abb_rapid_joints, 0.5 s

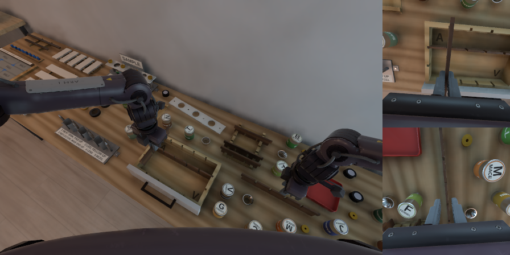R joints 89 78 -125 119 -57 -18 67, 317 -333 100, 0 0 -100, -86 52 0, 22. L joints 87 34 -107 97 -72 -5 123, 458 138 152, -1 0 -100, -50 -87 0, 5. Torso joints 868. Base. Head 0 55. Camera 128 -2 748, 57 0 -82, 0 -100 0
T_ROB_R: MoveAbsJ [88.7,77.9,-125.4,119.4,-56.8,-17.5,67.5], vmax, fine, tool0;
T_ROB_R: g_MoveTo 22.2;
T_ROB_L: MoveAbsJ [86.6,33.9,-106.8,97.4,-72.2,-4.9,123.0], vmax, fine, tool0;
T_ROB_L: g_MoveTo 5.1;
Set_torso [867.8];
Set_base [0.0,0.0,0.0];
Set_head [-0.1,54.9];

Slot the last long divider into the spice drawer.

T_ROB_R: MoveAbsJ [75.4,71.8,-122.4,110.9,-46.5,-19.6,63.8], vmax, fine, tool0;
T_ROB_L: MoveAbsJ [86.6,34.0,-106.8,97.4,-72.1,-4.9,123.0], vmax, fine, tool0;
T_ROB_L: g_MoveTo 0.0;
Set_head [-0.2,54.8];
